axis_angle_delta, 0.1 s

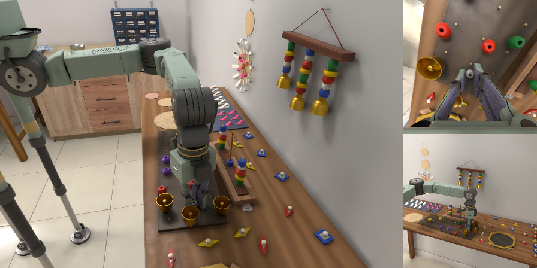R 632 -355 30, 1 0 -100, 92 38 1, 16. Base. Camera 564 -737 468, 18 82 -54, 98 -21 1

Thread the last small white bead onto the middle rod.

position: 0.0 0.0 0.7; gripper: 1.4
base: 0.0 0.0 0.0
